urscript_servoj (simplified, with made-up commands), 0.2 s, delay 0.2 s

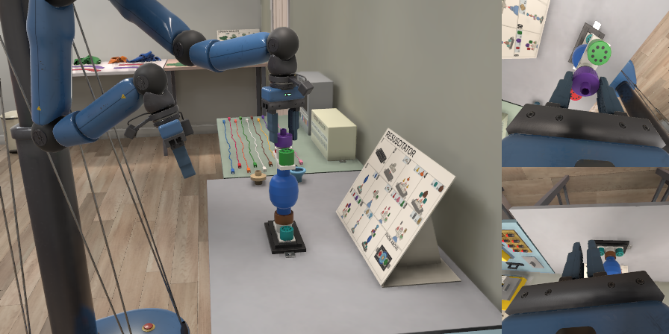R joints 15 -18 141 0 -103 -30, 356 -289 232, 33 -9 -94, -23 96 -17, 12. L joints -38 55 47 0 -101 154, 579 -178 282, 0 0 -100, -90 -43 0, 43. Torso joints 795. Base. Camera 570 -1389 623, -6 94 -33, 100 5 -3
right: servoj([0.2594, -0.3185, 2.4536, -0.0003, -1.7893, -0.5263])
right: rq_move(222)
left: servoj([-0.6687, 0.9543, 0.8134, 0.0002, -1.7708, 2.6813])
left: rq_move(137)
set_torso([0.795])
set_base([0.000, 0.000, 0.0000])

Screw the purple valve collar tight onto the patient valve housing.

left: servoj([-0.6705, 0.9530, 0.8151, -0.0038, -1.7689, 1.8029])
left: rq_move(164)
set_base([0.000, 0.000, 0.0003])
